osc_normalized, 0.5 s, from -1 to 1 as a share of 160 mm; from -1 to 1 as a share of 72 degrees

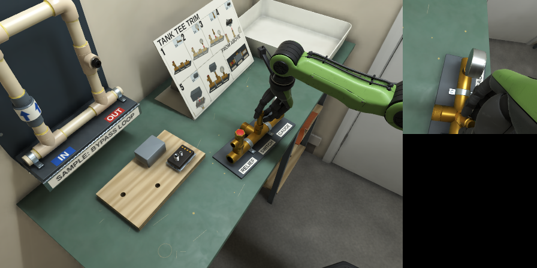R 593 -214 121, 38 40 -83, -50 -67 -55, 17, tips 16 31 124, 23 61 125, 5 65 124, -10 43 56. Base. Camera 446 409 773, 32 -56 -77, -87 -48 -1

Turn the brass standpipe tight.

[-0.006, 0.000, -0.001, 0.014, -0.017, -0.242, 0.54, -0.012, -0.094, 0.025, 0.006, 0.048, 0.011, -0.007, 0.054, 0.017, 0.000, 0.000, 0.000, 0.000, 0.000, 0.000]
